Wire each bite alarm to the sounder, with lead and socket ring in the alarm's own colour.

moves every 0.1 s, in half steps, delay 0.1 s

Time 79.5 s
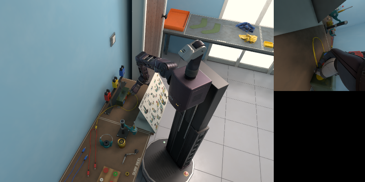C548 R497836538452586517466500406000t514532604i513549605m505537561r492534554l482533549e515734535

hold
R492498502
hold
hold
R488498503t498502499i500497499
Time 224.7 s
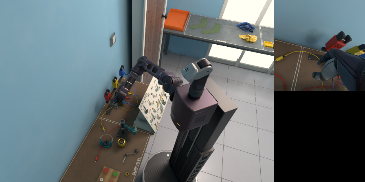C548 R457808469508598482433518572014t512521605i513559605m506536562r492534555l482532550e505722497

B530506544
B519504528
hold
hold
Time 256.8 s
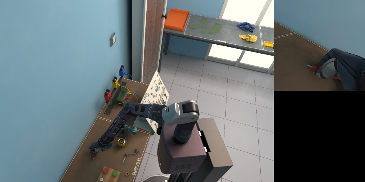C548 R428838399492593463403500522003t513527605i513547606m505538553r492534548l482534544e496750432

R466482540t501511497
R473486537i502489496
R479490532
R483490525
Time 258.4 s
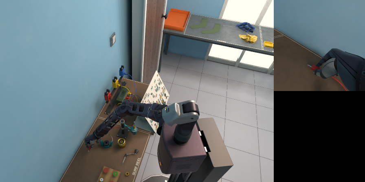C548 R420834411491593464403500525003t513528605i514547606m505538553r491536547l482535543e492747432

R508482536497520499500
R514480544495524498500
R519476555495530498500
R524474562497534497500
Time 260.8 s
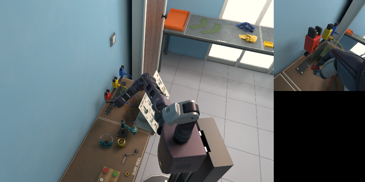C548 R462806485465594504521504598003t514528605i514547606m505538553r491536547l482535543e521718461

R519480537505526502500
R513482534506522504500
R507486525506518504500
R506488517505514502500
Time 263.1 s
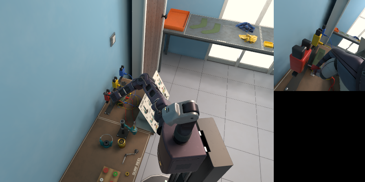C548 R461802496470594514540499592003t514527605i514547606m505538553r491536547l482535543e518719460

R491498500
R492498502
R492498502
hold
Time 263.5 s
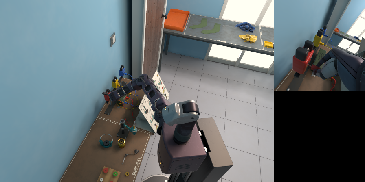C548 R459802496470594514540500592003t514527605i514547606m505538553r491536547l482535543e517720459

hold
R497500499t501512497i502487495
Rt501510498i502489496
Rt501512497i502487495
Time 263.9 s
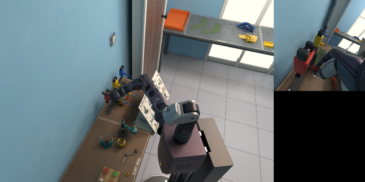C548 R459801497470594514540500592003t513527605i513547606m505538553r491536547l482535543e516720459

Rt502515496i503485494
Rt502518494i503482492
R495500498t503519493i504481491
R488502499t503520492i503478489
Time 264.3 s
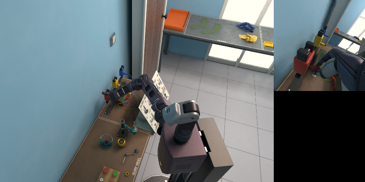C548 R459801497470594514540499591002t513528605i516547606m505538553r491536547l482535543e516720459

R484502499
R487500501i504480490
hold
hold
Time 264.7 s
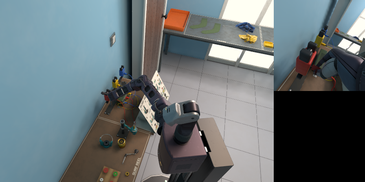C548 R458802497470594514540499591002t512528605i513547605m505538553r491536547l482535543e515721459

hold
R490502498t506529487i506471484
R487502500t507533483i507467479
R485500500t508534482i508466478
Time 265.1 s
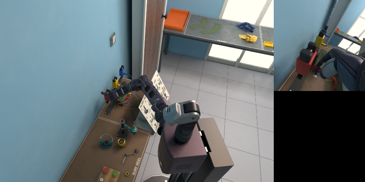C548 R458802497470594514540499591001t511529605i513547605m505538553r491536547l482535543e515722458

R485500500e485502496
hold
R490500498
hold
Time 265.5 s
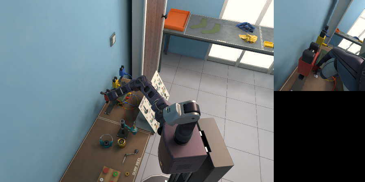C548 R457802498470594514540499591000t512529605i513547605m505538553r491536547l482535543e513722458

hold
R495500498
R499500498
R501500497
R503498497
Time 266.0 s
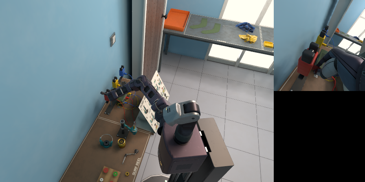C548 R457802498470594514540499592001t512529605i513547605m505538553r491536547l482535543e514721458

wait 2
Rt505524490i505475487
Rt502508498i502491497
Rt500499500i500501500
Rt500497500i499503500
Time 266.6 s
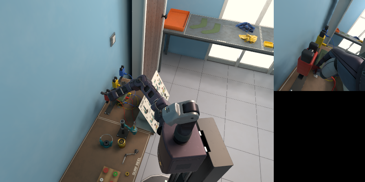C548 R457802497470594514540500592003t513528605i514548606m505538553r491536547l482535543e514721458

Rt500496499i499505499
Rt500491499i499510499m500498503r500500503l500499503
Rt499493499m500499503r500499503
Rt499496500i499506500m500499507r500498506l500499503
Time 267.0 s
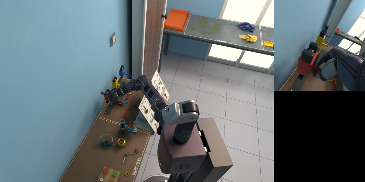C548 R457802497470594514540500592014t513520604i513557605m505536555r491535549l481535545e514721458

Rr500499503
Rm500500505r500500503l501498503
R502498499t500501500i500499500m500501503r500500502
R504492498m500500502r500499502
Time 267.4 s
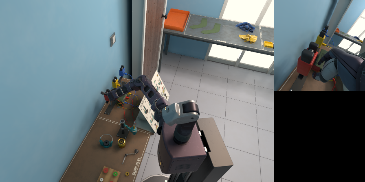C548 R457802497470594514540500592015t512520604i512559605m505536561r491534553l482533548e514721458

R505482496r500500502l500500502
R506472495m500500501
R506468495r500500501
R506464495
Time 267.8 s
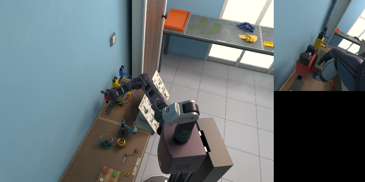C548 R458797497470594514540499592015t512520604i512558605m505536562r492534555l482533550e517718460

R506462495
R506466495
R506472495
R505484496
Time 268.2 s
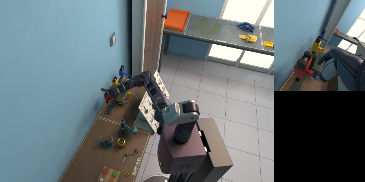C548 R459790496470594514540499592015t512520604i512558605m505536562r492534555l482533550e520714461

R501494497
hold
hold
R504488494495498504500
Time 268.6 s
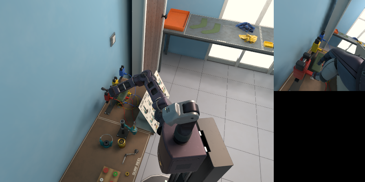C548 R459790496470594514540500592015t512520604i512558605m505536562r492534555l482533550e521713462

R507476490493494508500
R508464479490488511500
R506456464489484509500
R499452445489478505500
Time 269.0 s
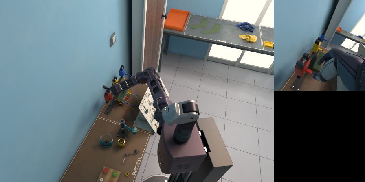C548 R460783492463593505533508594015t512520604i512558605m505536562r492534555l482533550e528708463

R492452429491474500500
R481458425496472495500
R476466429498470492500
R474476444501472493500
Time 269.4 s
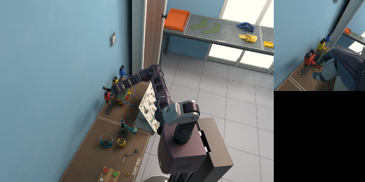C548 R458775478466594494514511598015t512520604i512558605m505536562r492534555l482533550e531704464

R474480457505474496500
R476482471504478498500
R481484482504480500500
R484488490503484503500
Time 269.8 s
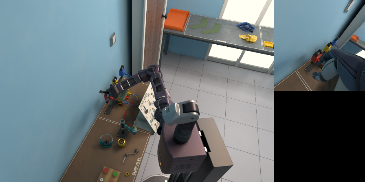C548 R453771471469595492498508600015t512520604i512558605m505536562r492534555l482533550e530705464

R489490494503488503500
R492494497
hold
hold
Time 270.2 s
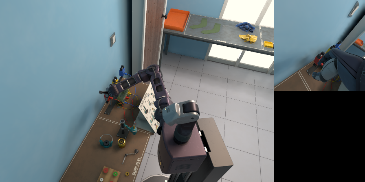C548 R451770471468594491492507599015t512520604i512558605m505536562r492534555l482533550e530704464

hold
hold
R501498497500498500500 B498499493
B494498481
B490497467
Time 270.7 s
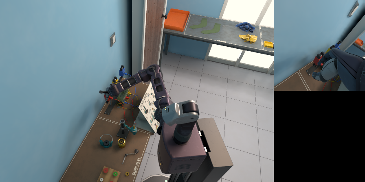C548 R454770473468594492494507600015t512520604i512558605m505536562r492534555l482533550e534704465

R507498501 B486496455
B483495445
B480494436
B478494428
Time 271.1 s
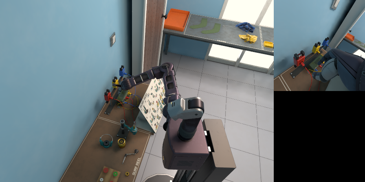C548 R482770491467594497510507599015t512520604i512558605m505536562r492534555l482533550e559704470

B477494424
B477494424
B477494425
B478494428
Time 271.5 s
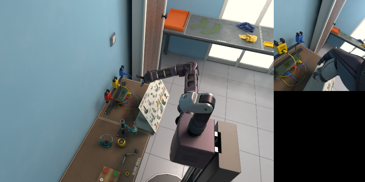C548 R532770510467594505534507594015t512520604i512558605m505536562r492534555l482533550e596704471

B480495435
B483495444
B486496455
B490497467
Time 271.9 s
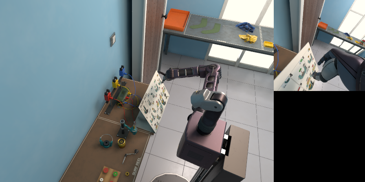C548 R562770514468594510547507588015t512520604i512558605m505536562r492534555l482533550e624704465

B494498480
hold
hold
hold
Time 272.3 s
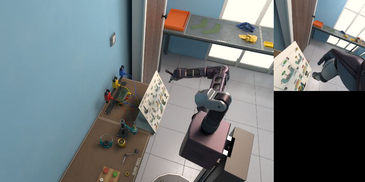C548 R569770515468594511550507586015t512520604i512558605m505536562r492534555l482533550e630704464

hold
hold
R509516491504494498500
R513536485505490498500
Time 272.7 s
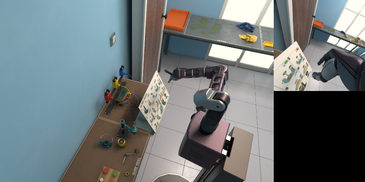C548 R570772514469594512548505587015t512520604i512558605m505536562r492534555l482533550e630704464

R507556481505488498500
R496572482505488496500
R485588482505488496500
R478596481504490498500
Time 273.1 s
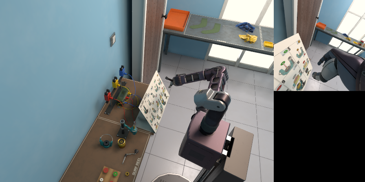C548 R570785512470595512542501591015t512520604i512558605m505536562r492534555l482533550e627708465

R476598476503490503500
R478598471502490510500
R484594461504490518500
R493588455505492524500
